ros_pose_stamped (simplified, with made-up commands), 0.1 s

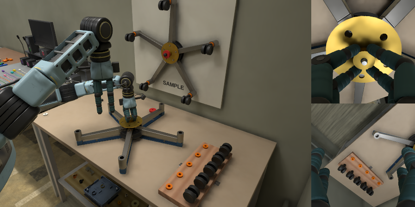R 475 35 398, 0 0 -100, 0 100 0, 112, tips 19 -66 131, 19 66 131, -19 66 131, -19 -66 131. L 571 375 107, 1 -1 -100, 16 -99 1, 8, tips 19 13 130, 19 -12 130, -19 -10 129, -19 12 129. Base. Camera 510 -621 715, 17 87 -46, 98 -20 -1
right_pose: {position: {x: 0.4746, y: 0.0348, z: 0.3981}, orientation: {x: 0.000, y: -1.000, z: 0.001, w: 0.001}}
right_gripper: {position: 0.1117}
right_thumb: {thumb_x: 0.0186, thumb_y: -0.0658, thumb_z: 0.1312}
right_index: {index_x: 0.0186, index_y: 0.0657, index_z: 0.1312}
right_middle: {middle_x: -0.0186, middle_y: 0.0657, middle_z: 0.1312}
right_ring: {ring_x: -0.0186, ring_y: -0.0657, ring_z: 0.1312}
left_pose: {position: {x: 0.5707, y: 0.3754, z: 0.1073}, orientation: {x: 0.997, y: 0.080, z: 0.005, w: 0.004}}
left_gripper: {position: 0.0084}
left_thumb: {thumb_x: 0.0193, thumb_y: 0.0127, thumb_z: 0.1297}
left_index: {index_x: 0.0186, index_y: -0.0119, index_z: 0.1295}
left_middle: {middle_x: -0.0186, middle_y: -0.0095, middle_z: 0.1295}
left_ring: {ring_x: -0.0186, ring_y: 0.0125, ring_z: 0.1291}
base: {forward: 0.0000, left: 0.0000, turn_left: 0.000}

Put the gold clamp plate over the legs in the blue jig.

right_pose: {position: {x: 0.4744, y: 0.0349, z: 0.3982}, orientation: {x: 0.000, y: -1.000, z: 0.001, w: 0.001}}
left_pose: {position: {x: 0.5703, y: 0.3755, z: 0.0922}, orientation: {x: 0.997, y: 0.080, z: 0.005, w: 0.004}}
left_gripper: {position: 0.0000}
left_thumb: {thumb_x: 0.0173, thumb_y: 0.0017, thumb_z: 0.1257}
left_index: {index_x: 0.0206, index_y: 0.0041, index_z: 0.1226}
left_middle: {middle_x: -0.0166, middle_y: 0.0025, middle_z: 0.1245}
left_ring: {ring_x: -0.0166, ring_y: 0.0004, ring_z: 0.1251}
